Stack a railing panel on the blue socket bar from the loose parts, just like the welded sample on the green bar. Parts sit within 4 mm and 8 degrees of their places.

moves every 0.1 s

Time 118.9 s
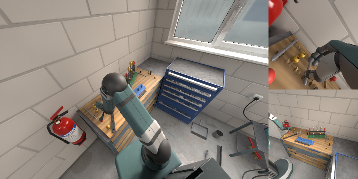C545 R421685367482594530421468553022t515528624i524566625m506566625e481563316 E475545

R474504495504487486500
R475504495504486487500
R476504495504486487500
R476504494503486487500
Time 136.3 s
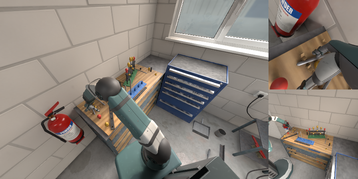C545 R408680361530595503410527534096t515488623i523602626m507604625e475566313 E475545

Rt500499500m500503500
R500499501t500505501i500497500m500493500
R499496503499503500500t500511501i500490500m500488500
R499492506498507501500t500513501m500488500
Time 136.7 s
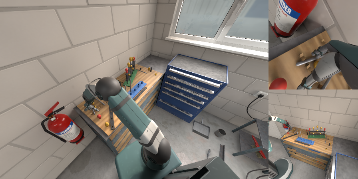C545 R408679361529596501411527536087t515494624i523594627m507597625e475566313 E475545

R499488510496512501500t500512501m500488500
R499486513494516501500i500494499m500488500
R499487514494517501500i500490500m500488500
R500489515494518501500t500501498i500489500m500488500
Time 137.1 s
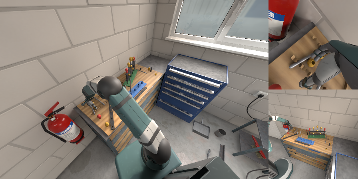C545 R407674366526596487420529553065t515504625i523585626m507583625e476566314 E475545

R501492515494518501500t500506499i500489500m500488500
R502494515494518501500t500509500i500489500m500488500
R502496515494518501500t500510500i500488500m500488500
R502497515494519501500t500510500i500489500m500495500
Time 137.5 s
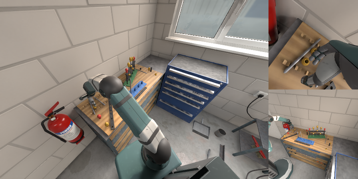C545 R407672371521594474435533568045t515512625i523573626m507570625e476568318 E475545

R503499515494519500500t500510500i500494500m500496500
R503500515494518500500t500511500i500496500m500498500
R504501515495518500500t500501500m500499500
R504502515495518500500t501505499i500496499m500496499
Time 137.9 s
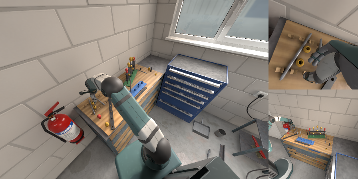C545 R408672377511591461455540580029t515522625i523566626m507566625e476572322 E475545

R504503515495518500500t500505500i500500499m500499500
R504504515495519500500t501509499i500497499m500497499
R505504515495519500500t501514497i499495499m500495498
R505504515495518499500t500501500i500501501m500501500
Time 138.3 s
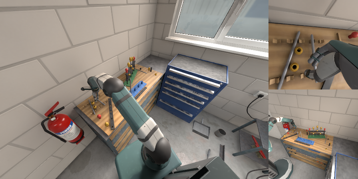C545 R409673383498588452481547586014t516532623i523561624m507562624e476577326 E475545

R504503515495518499500
R504504515495519499500
R504504514496519499500
R504504514496518499500
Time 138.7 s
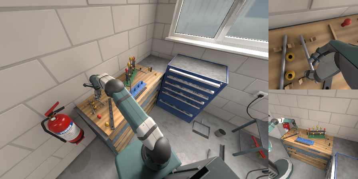C545 R410674388487584448502553585022t515528624i523565626m507565625e476582330 E475545

R505504514496518499500
R505504514496519499500
R504504514496519498500
R503504514496519498500
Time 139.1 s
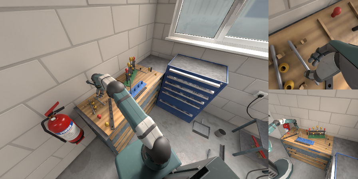C545 R411676395473581449529558576023t515528624i523565626m507565625e476588334 E475545

R503505514496518498500
R503505512496517498500
R502506508497513498500
R500507505498509499500
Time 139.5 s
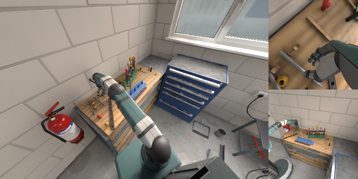C545 R412678400464580452547560565023t515528624i523565626m507565625e475597337 E475545

R497509499
R495511495
R496508495
hold
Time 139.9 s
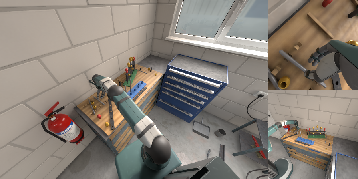C545 R411682399463580452548560564023t515528624i523565626m507565625e474599337 E475545

hold
hold
R498507496500499500500
R496514492500498500500t500505500i500494500m500496500
R495515491
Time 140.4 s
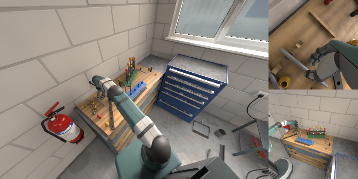C545 R410685397464580452547560565022t515528624i523565626m507565625e473600337 E475545

R495512493500499500500t500505500i500493499m500495500
R497507496500499500500t500505500i500493499m500495500
Rt500504500i500494500m500495500
Rt500505500i501500500m500495500
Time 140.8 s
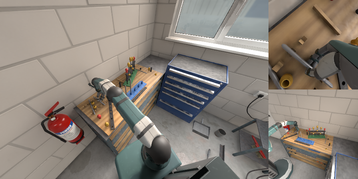C545 R409688395465580451546560565009t515534625i524557626m507559625e472601336 E475545

Rt500499500i500501500m500495500
Rt500505498i499495498m500498499
Rt501513495i498490497m499495497
Rt502521492i498487496m499492495
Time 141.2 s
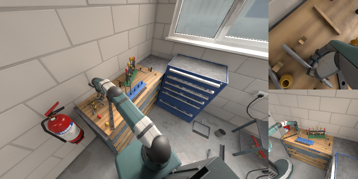C545 R409688395465580451546560565008t515535624i524557626m507557625e472601336 E475545

Rt502522492m499491495
R500499500t502521492
R501494501i497488495
R502489503
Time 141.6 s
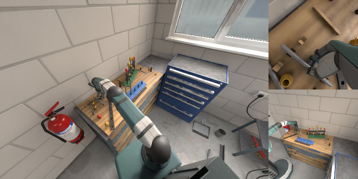C545 R409687395465580451546560565006t515536624i525556626m506557625e473600336 E475545

R504483505500501500500
R506480506
R511476509503502503500
R517472513507504505500
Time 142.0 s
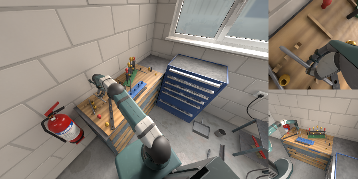C545 R412678399461580455547559566006t515536624i525555625m506557625e475594336 E475545

R526467517510506508500
R531464520512506509500
R534462521513507510500
R536463522514508510500
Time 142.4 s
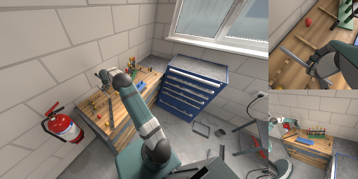C545 R424663408447580474546553571006t515536624i525555625m506557625e486574332 E475545

R538467523514508510500
R540471523515508509500
R542474523515508508500
R544476523515508508500
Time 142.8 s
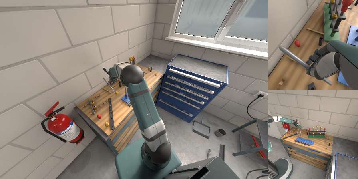C545 R440651419435576498548544576005t515536624i525555625m506557625e498560327 E475545

R545479524515509507500
R546482524515509507500t504520493
R547483524515509507500
R548484524516509506500
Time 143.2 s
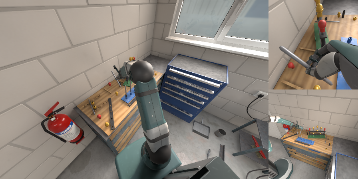C545 R459643430428566523554532578006t515536624i525555625m506557625e508554324 E475545

R548486524516509506500
R548488524515509505500
R548490523515509505500
R548492523516510505500
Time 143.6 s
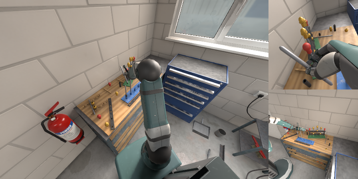C545 R476638439428555543561520577006t515536624i525555625m506557625e514553324 E475545

R549496523516510506500
R549499522516510506500
R549504521516510506500
R548509521516509506500t505521492
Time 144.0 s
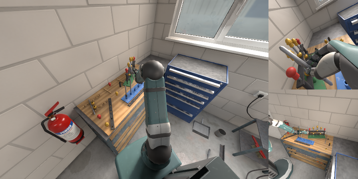C545 R498637450432534566571507570006t515535624i525555625m506557625e520557331 E475545

R547516520516509507500
R546521518515509508500
R544524516514508508500
R540525514513507507500
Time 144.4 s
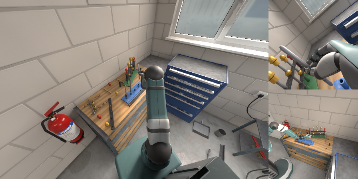C545 R514644458438514577578502562006t515535624i525555625m506557625e526570343 E475545

R532522511511505506500
R524518508508504504500
R514515504504502502500
R506513501502501501500
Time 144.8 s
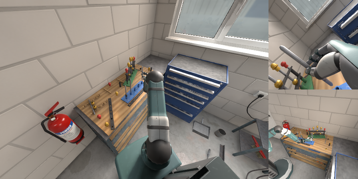C545 R524652462442501582582500558006t515535624i525555625m506556625e529583350 E475545

R502507500
hold
hold
hold
R501503499499500502500
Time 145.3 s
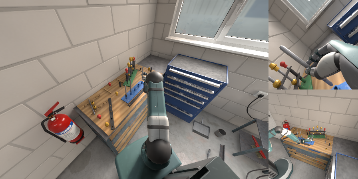C545 R525653462442500582582500558006t515535624i525555625m506556625e530584351 E475545

R501506498498500504500
R501508498498500504500
R501509498498500503500
R501511499
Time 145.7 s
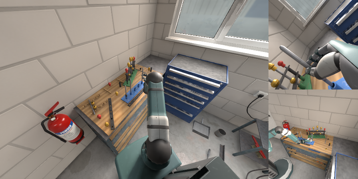C545 R525657461442499582582505557006t515535624i525555625m506557625e530585352 E475545

R500512500
R500516500
R500518500
R500516500
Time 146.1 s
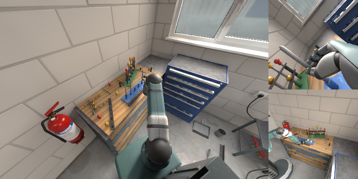C545 R525662461442500582582506557006t515535624i525555625m506557625e530590354 E475545

R500512500
R500507499
hold
hold
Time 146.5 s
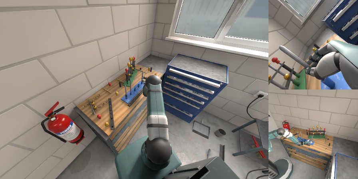C545 R525666461442499582582506557006t516535624i525555625m506557624e530593355 E475545

hold
Rt503516494i497491496m500494497
Rt501506498i499497499m500498499
Rt500499500i500501500m500501500
Rt500497500i501503500m500503500
Rt500495500i500505500m500505500
Rt500492500i501511500m500510500
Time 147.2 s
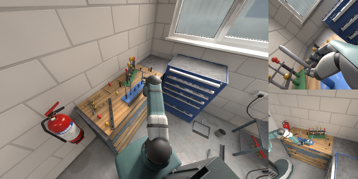C545 R525667461442500582582506557012t516532624i525558625m507560625e530593355 E475545

Rt500494500i499509500m500507501
Rt500497500i499505500
hold
hold
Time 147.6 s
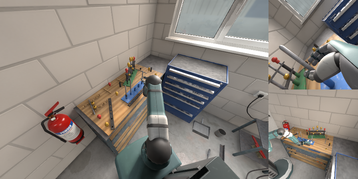C545 R525667461442500582582506557025t516527624i524567625m507567626e530593355 E475545

R501498499
R504492495500501500500
R507486490
R506483486499501499500
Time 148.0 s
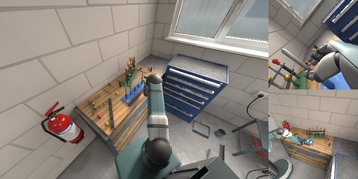C545 R527664459443500582582506557025t516527624i524566625m507567626e531590353 E475545

R501482482498500497500
R492480474496499492500
R484478466494497488500
R479476461493496485500
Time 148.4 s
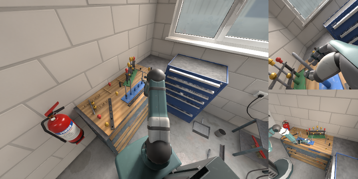C545 R526657450443508582582502557025t516527624i524566625m507567626e530576346 E475545

R476476459492494484500
R474477459492493484500
R473478460492492484500
R472480461492491484500
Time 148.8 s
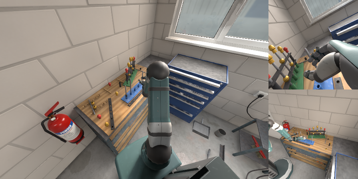C545 R515647431441532574575489565025t516527624i524566625m507567626e526558332 E475545

R471482462492491484500
R469484462493490485500
R468487463493489485500
R466489463492488486500
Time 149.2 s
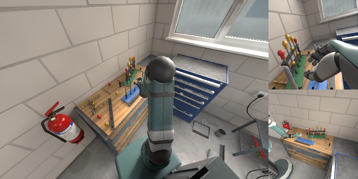C545 R504641414441553562562481576025t516527624i524566625m507567626e523546315 E475545

R466491464493487487500
R465493465493487487500
R464495467493486487500
R463496467494485488500
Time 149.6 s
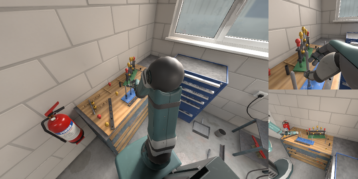C545 R491638399443569545543479587025t516527624i524566625m507567626e522539299 E475545

R462498467494485489500
R461500469494484489500
R461502470494484489500
R461504469494484490500
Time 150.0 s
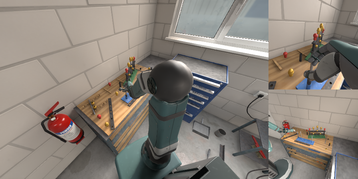C545 R479639387447579530523480595025t516527624i524566625m507567626e522537290 E475545

R461504469495484490500
R462506468495483490500
R463507466495483490500
R465509464495483491500
